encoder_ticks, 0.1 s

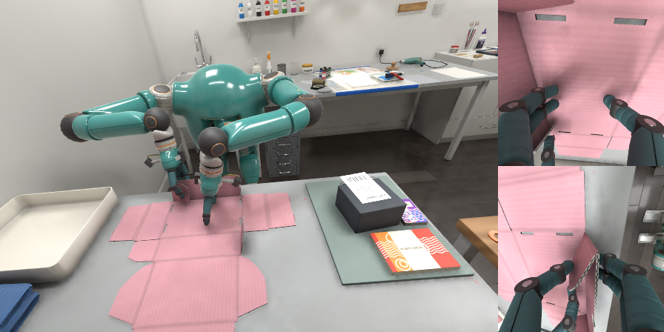R joints 106 68 -62 124 -98 85 81, 484 -118 839, 25 12 -96, -97 0 -25, 22, tips 0 -19 145, 12 20 146, -12 20 146. L joints 118 40 -74 80 -80 79 64, 556 -30 822, -4 -25 -97, 100 -2 -4, 66, tips 0 42 145, 12 -41 147, -12 -41 147. Torso joints 331. Base. Camera 1043 119 1293, -83 -2 -56, 4 99 -9
3257,2820,1339,3463,930,3015,2967,22,0,-19,145,12,20,146,-12,20,146,3386,2508,1208,2960,1137,2950,2780,66,0,42,145,12,-41,147,-12,-41,147,331,0,0,2048

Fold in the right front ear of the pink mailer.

3258,2818,1339,3466,931,3017,2971,4,0,-15,144,12,17,145,-12,17,145,3377,2508,1202,2966,1128,2940,2783,68,0,43,146,12,-43,148,-12,-41,147,330,0,0,2048
